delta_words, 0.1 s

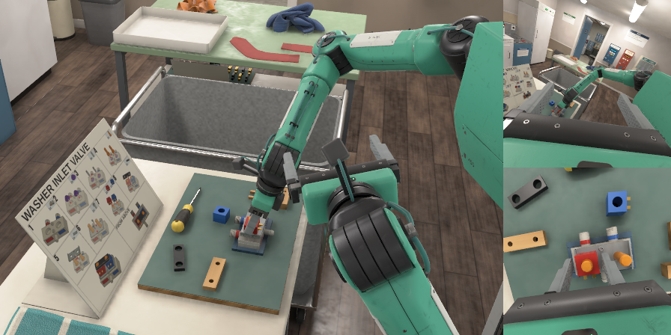R 34 943 1114, -29 95 6, 21 0 98, 49. L 126 433 662, -8 7 99, 97 -21 9, 110. Base. Camera 1028, 2 57 82, 100 -4 0

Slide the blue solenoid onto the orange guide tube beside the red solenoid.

R up 13 near 1 L right 0 tipaway 0 B500500500
